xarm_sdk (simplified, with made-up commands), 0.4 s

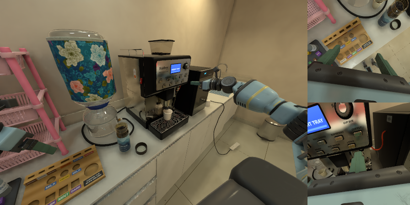R 587 -583 375, 96 24 -16, 24 -97 0, 0. L 464 199 291, 36 -24 -90, -56 -83 -1, 100. Base. Head -26 27. Camera 91 -40 574, 80 -39 -45, -44 -90 0
right.set_servo_cartesian([586.8, -583.0, 375.4, -178.8, -80.6, 12.7])
right.set_gripper_position(0)
left.set_servo_cartesian([464.2, 199.2, 291.4, -179.6, -25.5, -34.0])
left.set_gripper_position(773)
base.move(0.0, 0.0, 0.0)
head.move(-26.3, 26.9)

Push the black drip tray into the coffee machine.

right.set_servo_cartesian([560.6, -550.5, 270.0, -179.8, -67.8, 13.6])
left.set_servo_cartesian([464.1, 199.2, 291.4, -179.6, -25.5, -34.0])
head.move(-26.2, 26.9)
